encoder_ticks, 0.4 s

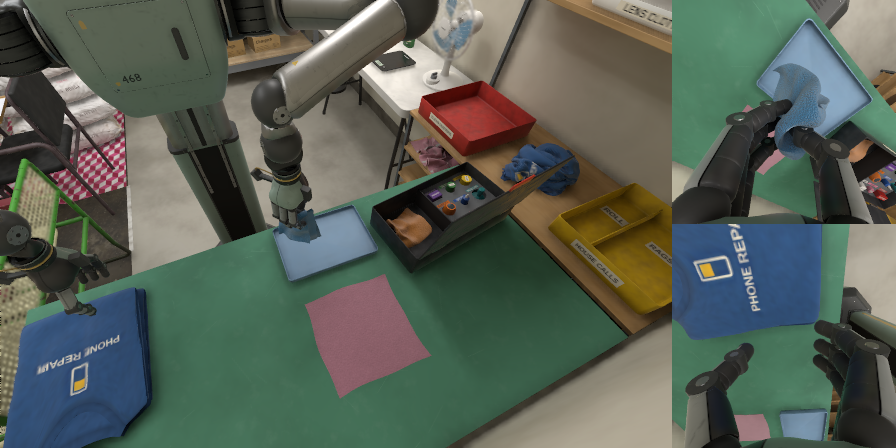R joints 92 62 -109 124 -75 -9 -29, 404 -294 178, 0 0 -100, -100 0 0, 70, tips 0 -45 145, 23 42 147, 0 43 147, -23 43 147. L joints 104 43 -115 128 -72 -1 123, 403 190 225, 0 1 -100, -63 78 1, 1, tips 0 9 146, 23 0 146, 0 -9 148, -23 0 145. Torso joints 834. Base. Camera 863 120 820, -55 21 -81, 36 93 0
3098,2749,804,3460,1197,1945,1720,70,0,-45,145,23,42,147,0,43,147,-23,43,147,3236,2533,742,3510,1228,2038,3443,1,0,9,146,23,0,146,0,-9,148,-23,0,145,834,0,0,2048

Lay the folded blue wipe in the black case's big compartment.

3097,2748,804,3459,1198,1945,1719,70,0,-45,145,23,42,147,0,43,146,-23,43,147,3266,2702,712,3513,1196,2038,3465,0,0,-5,139,23,3,144,0,2,144,-23,2,144,834,0,0,2048
